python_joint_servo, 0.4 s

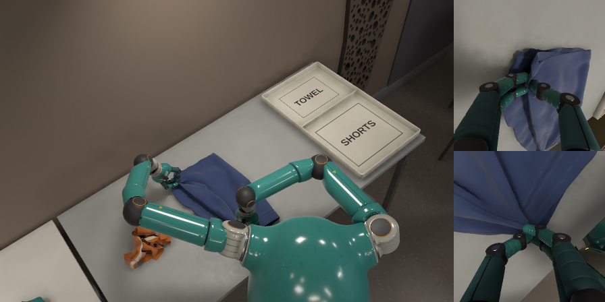R joints 120 1 -73 97 88 -92 -130, 239 196 846, 0 0 -100, -32 -95 0, 0, tips 0 -2 145, 12 -2 144, -12 8 149. L joints 78 109 -73 88 -43 56 -69, 488 501 845, 28 -38 -89, 53 -71 47, 0, tips 0 7 142, 12 -9 145, -12 -10 145. Torso joints 381. Base. Camera -608 150 2367, 63 7 -77, 2 -100 -7
right.servo_j([2.089, 0.013, -1.278, 1.696, 1.533, -1.599, -2.268])
right.gripper.move(0.000)
right.move_thumb(0.000, -0.002, 0.145)
right.move_index(0.012, -0.002, 0.144)
right.move_middle(-0.012, 0.008, 0.149)
left.servo_j([1.353, 1.903, -1.280, 1.527, -0.754, 0.977, -1.213])
left.gripper.move(0.000)
left.move_thumb(0.000, 0.007, 0.142)
left.move_index(0.012, -0.009, 0.145)
left.move_middle(-0.012, -0.010, 0.145)
torso.move(0.381)
base.move(0.000, 0.000, 0.000)

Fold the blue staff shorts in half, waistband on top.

right.servo_j([2.087, 0.006, -1.282, 1.691, 1.529, -1.595, -2.290])
right.move_thumb(0.000, 0.023, 0.128)
right.move_index(0.012, -0.017, 0.135)
right.move_middle(-0.012, -0.019, 0.134)
left.servo_j([1.337, 1.907, -1.291, 1.522, -0.724, 0.961, -1.250])
left.move_thumb(0.000, -0.012, 0.131)
left.move_index(0.012, 0.008, 0.137)
left.move_middle(-0.012, 0.006, 0.137)
